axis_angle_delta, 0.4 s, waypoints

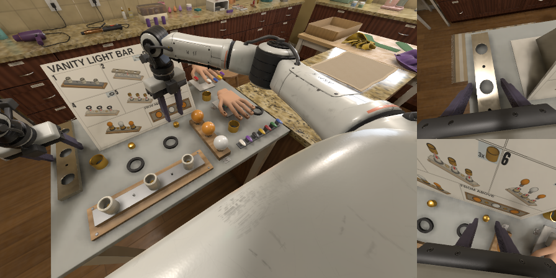R 586 -162 924, 0 -1 -100, 19 -98 1, 49. L 665 242 879, 40 1 -92, 2 -100 0, 82. Base. Head -32 52. Camera 134 -40 1332, 53 -33 -78, -53 -85 0

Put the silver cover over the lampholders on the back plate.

right position: 0.2 0.1 -1.8; rotation: 0.99 0.12 -0.04 0.5
left position: 0.0 0.0 0.1; gripper: 4.9
base: 0.0 0.0 0.0
